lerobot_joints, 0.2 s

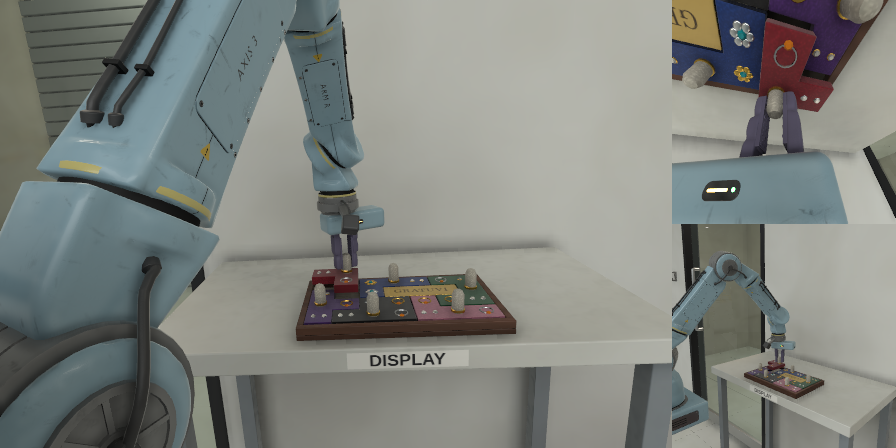R joints 30 32 18 107 -27 51 -44, 524 -143 64, 0 0 -100, -43 90 0, 16. Torso joints 478. Camera -127 -174 284, 97 5 -23, 4 -100 -6
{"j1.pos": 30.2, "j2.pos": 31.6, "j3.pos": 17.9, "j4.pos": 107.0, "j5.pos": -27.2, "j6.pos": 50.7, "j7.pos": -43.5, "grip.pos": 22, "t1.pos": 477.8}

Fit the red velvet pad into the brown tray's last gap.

{"j1.pos": 30.3, "j2.pos": 31.6, "j3.pos": 18.0, "j4.pos": 107.3, "j5.pos": -27.3, "j6.pos": 50.3, "j7.pos": -43.8, "grip.pos": 8, "t1.pos": 477.8}
